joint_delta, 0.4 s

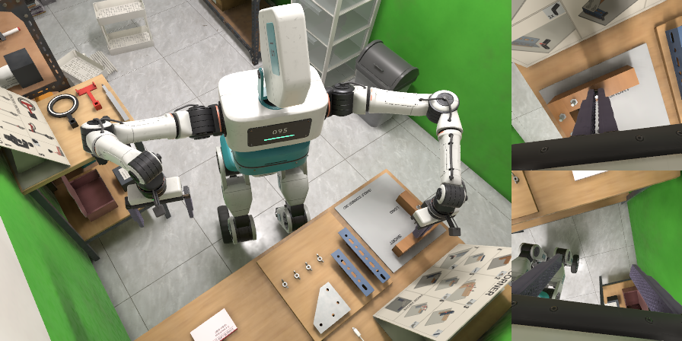R joints 147 70 -113 105 -63 115 -143, 349 -380 296, 0 0 -100, 0 -100 0, 128. L joints 115 64 -120 91 100 -82 31, 473 415 78, 0 0 -100, 13 -99 0, 6. Torso joints 276. Base. Camera 880 -246 1312, -52 12 -84, 22 98 1

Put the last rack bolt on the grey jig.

L491500499500497508499494 B500500500
